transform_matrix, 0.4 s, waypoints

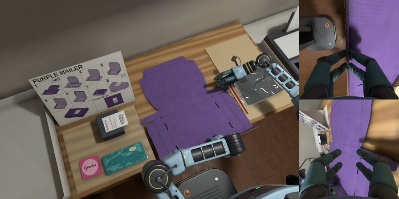R 616 -185 102, 12 78 -61, -1 -62 -79, 34, tips 18 -25 131, 19 25 131, -19 26 131, -19 -25 131. L 342 3 78, 12 0 -99, 99 -1 12, 0, tips 19 3 130, 19 -10 130, -19 -9 130, -19 4 129. Base. Camera 320 331 1030, 35 -14 -93, -39 -92 0
right matrix: 0.993 -0.008 0.117 0.616 -0.097 -0.615 0.783 -0.185 0.066 -0.788 -0.612 0.102; gripper: 0.034; thumb: 0.018 -0.025 0.131; index: 0.019 0.025 0.131; middle: -0.019 0.026 0.131; ring: -0.019 -0.025 0.131
left matrix: 0.014 0.993 0.118 0.342 1.000 -0.014 -0.002 0.003 -0.001 0.118 -0.993 0.078; gripper: 0.000; thumb: 0.019 0.003 0.130; index: 0.019 -0.010 0.130; middle: -0.019 -0.009 0.130; ring: -0.019 0.004 0.129
base: 0.000 0.000 0.000

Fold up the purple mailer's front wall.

right matrix: 0.993 -0.008 0.121 0.642 -0.100 -0.620 0.778 -0.193 0.069 -0.785 -0.616 0.052; thumb: 0.018 -0.026 0.131; middle: -0.019 0.025 0.130; ring: -0.019 -0.026 0.131
left matrix: 0.015 0.999 0.052 0.324 1.000 -0.015 0.001 0.004 0.002 0.052 -0.999 0.101; gripper: 0.001; thumb: 0.019 -0.016 0.119; index: 0.019 0.019 0.112; middle: -0.019 0.019 0.113; ring: -0.019 -0.020 0.114
